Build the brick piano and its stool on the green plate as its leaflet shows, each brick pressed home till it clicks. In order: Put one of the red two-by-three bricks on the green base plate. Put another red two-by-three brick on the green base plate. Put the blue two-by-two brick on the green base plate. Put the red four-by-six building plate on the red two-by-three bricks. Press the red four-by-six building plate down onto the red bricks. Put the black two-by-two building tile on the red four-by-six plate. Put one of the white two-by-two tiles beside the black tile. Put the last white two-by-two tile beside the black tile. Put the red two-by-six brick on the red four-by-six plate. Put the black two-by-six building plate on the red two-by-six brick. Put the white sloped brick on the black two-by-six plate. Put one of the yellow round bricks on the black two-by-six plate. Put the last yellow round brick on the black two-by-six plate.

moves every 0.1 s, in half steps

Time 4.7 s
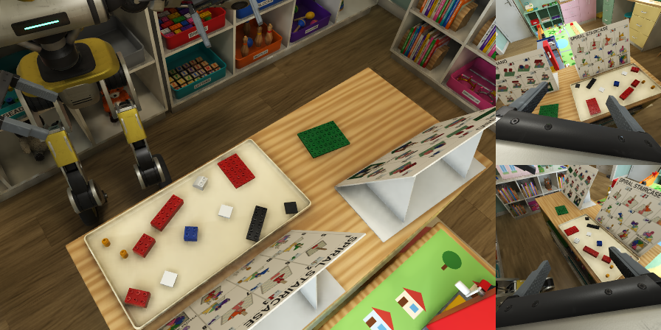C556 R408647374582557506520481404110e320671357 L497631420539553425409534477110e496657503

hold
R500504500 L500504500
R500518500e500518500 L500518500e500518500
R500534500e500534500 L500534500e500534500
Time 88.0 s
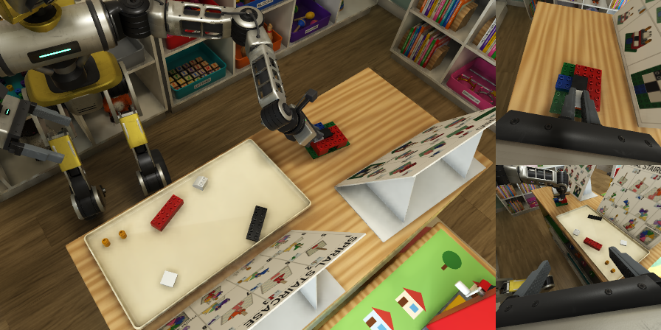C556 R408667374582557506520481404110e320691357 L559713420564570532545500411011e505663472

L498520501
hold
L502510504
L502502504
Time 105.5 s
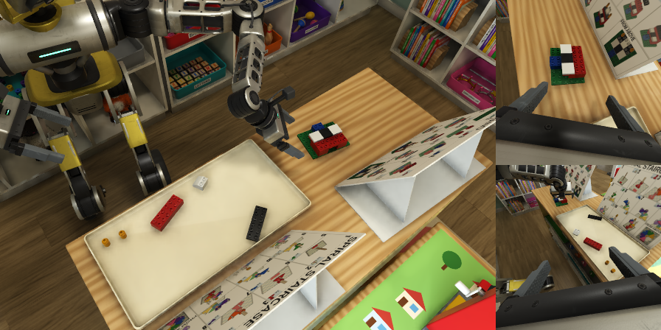C556 R408667374582557506520481404110e320691357 L538704407567573509514500401109e505659474

L408496447498520505500e499496463
L408498447500520504500e498498457
L406498448500520504500e496498451
L404500449501522506500e493500446
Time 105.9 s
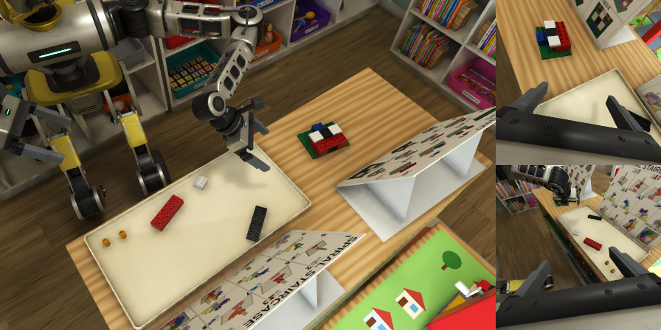C556 R408667374582557506520481404110e320691357 L517703395566576498498500400109e504658465

L406502448500522504500e489496441
L406504448502520504500e486496434
L406502448502520504500
L406502448501520506500
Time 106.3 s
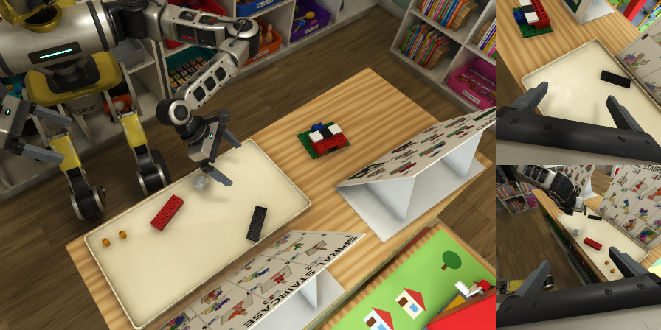C556 R408667374582557506520481404110e320691357 L496704384562577488482500402109e501658450

L406504448501520506500
L406506448500522504500
L404508449502522504500e462480430
L405508451502520504500e458478431
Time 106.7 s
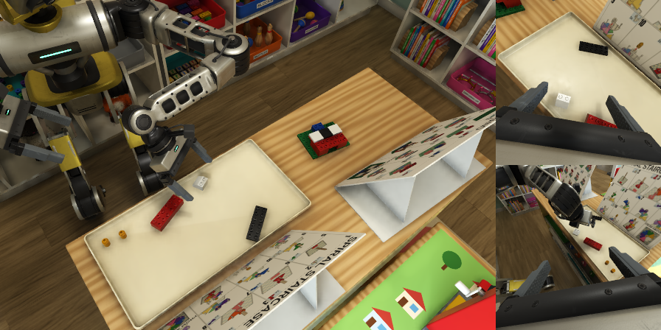C556 R408667374582557506520481404110e320691357 L475705372557580480466500406109e494657435

L410508451500520504500e457494438
L416516455501522506500
L433520462502520504500
L448522473501514502500
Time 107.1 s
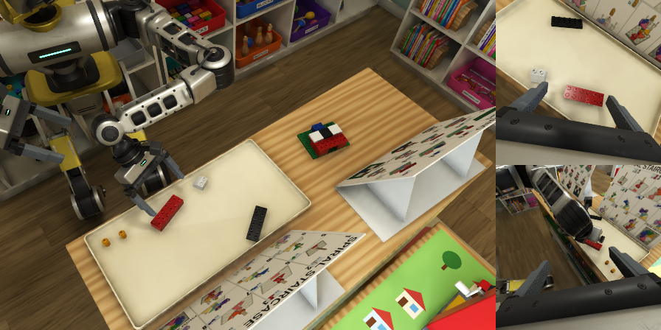C556 R408667374582557506520481404110e320691357 L457708362551582472452500412109e485657423

L471526485501508502500
L491526495
L500520500
L500512500
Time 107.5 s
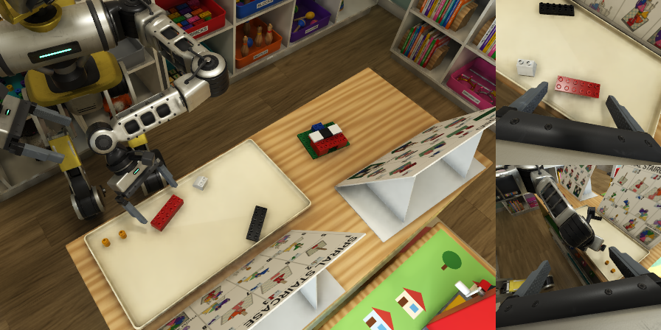C556 R408667374582557506520481404110e320691357 L453713360549582471449500414109e483660420

hold
hold
hold
L518500492
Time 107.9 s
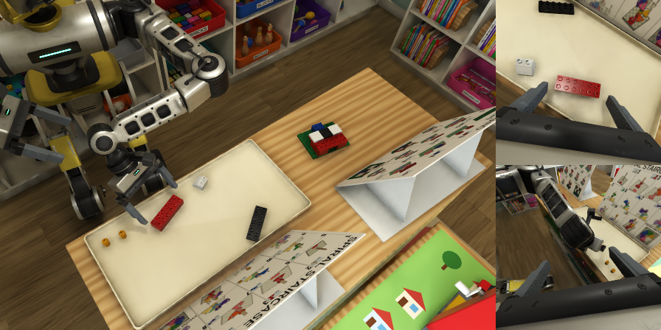C556 R408667374582557506520481404110e320691357 L453714360549582471449500414109e483660420

L532504483
L527516486500498500500
L514526492
L505528496
